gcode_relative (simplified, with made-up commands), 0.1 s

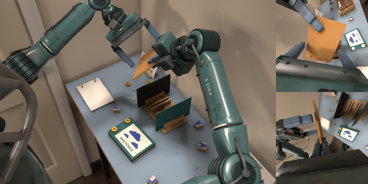R 559 -103 349, 14 69 -71, 0 -72 -70, 5. L 605 -53 328, 0 -71 -71, -43 64 -64, 110. Base. Camera -27 -390 978, 56 33 -76, 47 -88 -4

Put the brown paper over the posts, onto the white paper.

T1 G91 G1 X0.0 Y0.0 Z0.0 A0.0 B0.0 C0.0 S0.2
T2 G91 G1 X0.2 Y-1.9 Z-2.3
